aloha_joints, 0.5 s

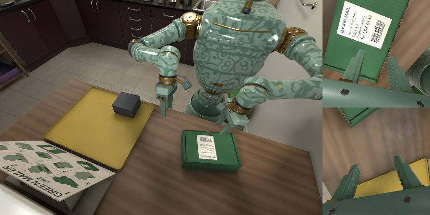R joints 81 47 -59 108 110 -116 8, 546 -219 200, 31 11 -94, 95 -11 30, 60. L joints 104 19 -94 88 118 -90 28, 537 17 166, 11 -18 -98, -93 -36 -4, 40. Torso joints 281. Base. Camera 940 -121 702, -61 -19 -77, -32 95 2
[1.810, 0.326, -1.632, 1.544, 2.056, -1.578, 0.484, 0.37, 1.422, 0.816, -1.029, 1.878, 1.924, -2.025, 0.133, 0.55, 0.281, 0.000, 0.000, 0.000]

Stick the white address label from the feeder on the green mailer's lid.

[2.016, 0.588, -1.690, 1.934, 2.128, -1.669, 0.792, 0.73, 1.474, 0.800, -1.021, 1.701, 2.052, -2.077, 0.027, 0.73, 0.281, 0.000, 0.000, 0.000]
